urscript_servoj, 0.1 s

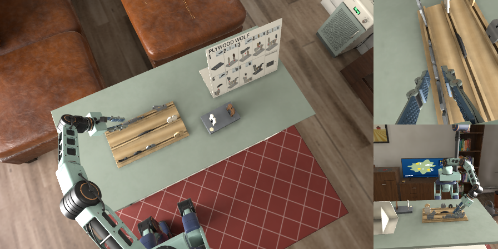R joints -22 75 -23 48 -14 68 109, 686 -23 74, 0 -60 -80, -100 -1 0, 30. Torso joints 367. Base. Camera 270 -198 1153, 24 -11 -96, -43 -90 0
servoj([-0.3764, 1.3172, -0.4097, 0.8307, -0.2411, 1.1887, 1.9085])
rq_move(200)
set_torso([0.367])
set_base([0.000, 0.000, 0.0000])

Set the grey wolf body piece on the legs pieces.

servoj([-0.3732, 1.3420, -0.4128, 0.8319, -0.2416, 1.1597, 1.9226])
rq_move(225)
